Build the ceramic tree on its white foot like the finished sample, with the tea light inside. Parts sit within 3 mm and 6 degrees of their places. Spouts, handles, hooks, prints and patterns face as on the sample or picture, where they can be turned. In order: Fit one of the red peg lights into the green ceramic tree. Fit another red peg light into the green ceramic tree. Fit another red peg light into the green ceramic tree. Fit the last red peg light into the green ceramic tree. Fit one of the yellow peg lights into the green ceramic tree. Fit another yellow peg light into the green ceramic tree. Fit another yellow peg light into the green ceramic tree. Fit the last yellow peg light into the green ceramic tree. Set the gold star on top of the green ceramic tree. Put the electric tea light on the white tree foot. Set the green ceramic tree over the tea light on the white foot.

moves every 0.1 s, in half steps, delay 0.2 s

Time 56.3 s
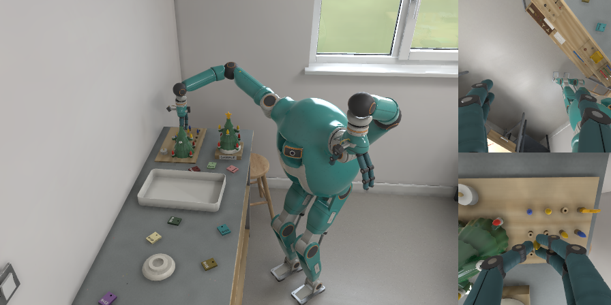C533 R431770730500600504507496600002t500490645i512510646m488508646e498700759 L590685504499600500446499584126t500575645i512426647m488426647e632663554

R464462422500486500500e449514448
R473464428500488500500
R483466438500490500500
R494476454500494500500
R499484473500496500500
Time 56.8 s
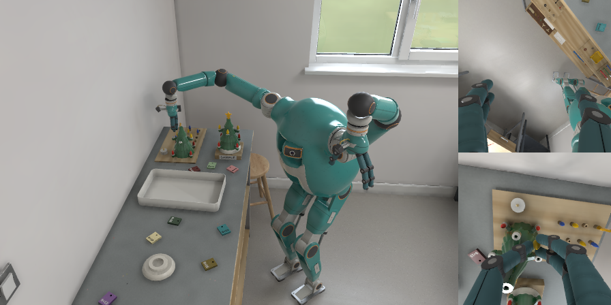C533 R422758709499600504493496600002t500490645i512510646m488508646e485705747 L590685504499600500446499584126t500575645i512426647m488426647e632663554

R502494488
hold
hold
hold
R500502500
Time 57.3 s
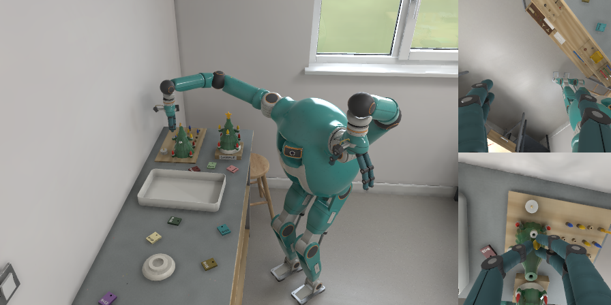C533 R421755702500600504490496599002t500490645i512510646m488508646e482706743 L590685504499600500446499584126t500575645i512426647m488426647e632663554

R498506500
R498508498
R500510498
R500510498
R500510498
R501510496
